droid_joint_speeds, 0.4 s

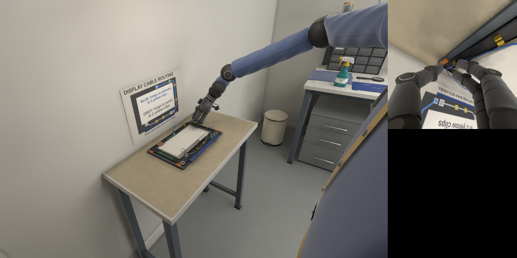R joints 79 55 -106 83 -30 -2 -22, 937 -426 865, 48 28 -83, -70 69 -17, 25, tips 0 -32 177, 15 20 178, -15 11 178. Torso joints 828. Base. Camera 164 329 1468, 61 -59 -52, -72 -70 -5

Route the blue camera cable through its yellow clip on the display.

[-0.17, 0.15, 0.01, 0.11, 0.59, 0.02, -0.11, 0.82, 0.000, 0.000, 0.000, 0.000, 0.004, 0.000, 0.000, 0.000, 0.000, 0.000, 0.000, 0.000, 0.000]
